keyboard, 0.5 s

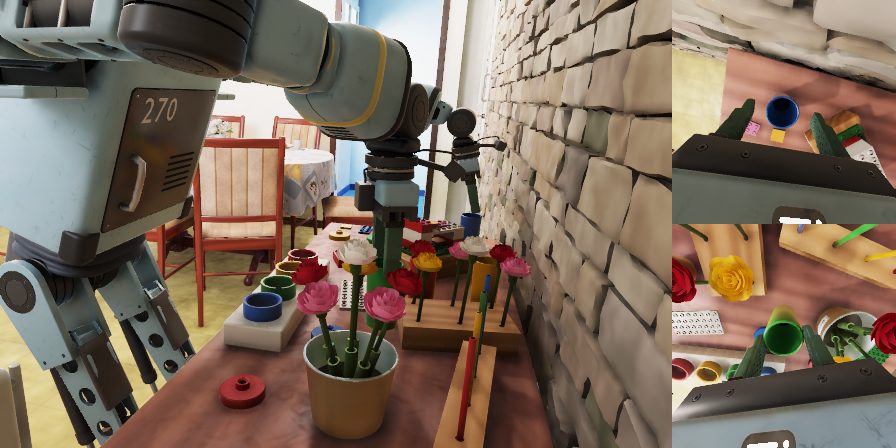R 79 227 638, 1 100 -1, 16 -1 -99, 51. L 362 258 1192, 25 97 -4, -22 1 -98, 78. Base. Camera 381, 1 26 96, 100 -4 0

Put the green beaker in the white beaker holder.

R> a67 r10 w80 x5
